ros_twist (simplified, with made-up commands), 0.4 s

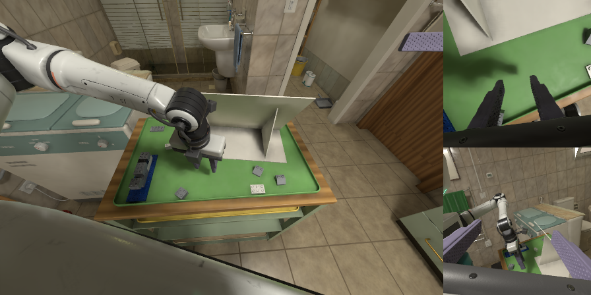R 436 -206 448, -3 100 -7, 94 1 -34, 128. L 388 140 83, 17 1 -99, 2 -100 -1, 48. Base. Head 15 50. Camera 144 20 499, 62 17 -77, 26 -97 0

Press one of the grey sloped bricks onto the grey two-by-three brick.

right_twist: {linear: {x: 0.000, y: 0.000, z: 0.000}, angular: {x: 0.00, y: 0.00, z: 0.00}}
right_gripper: {position: 0.128}
left_twist: {linear: {x: 0.061, y: -0.215, z: -0.019}, angular: {x: -0.01, y: 0.00, z: -0.40}}
left_gripper: {position: 0.048}
cmd_vel: {linear: {x: 0.000, y: 0.000}, angular: {z: 0.000}}
head: {pan: 0.00, tilt: 0.00}
